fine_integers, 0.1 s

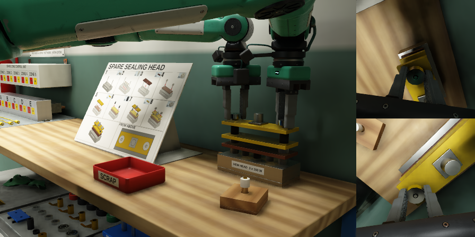R 739 -155 140, -1 0 -100, 36 93 0, 28. L 709 -23 140, 1 0 -100, 94 -34 1, 29. Base. Camera 131 -698 278, 51 84 -17, 85 -52 -1
73939,-15533,13965,-5743,-30817,-36,2849,70933,-2279,14038,25687,18073,121,2891,0,0,0

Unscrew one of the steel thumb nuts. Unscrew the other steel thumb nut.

73888,-15598,14062,549,-31359,3,0,70895,-2213,14025,21481,22847,192,0,8,5,3
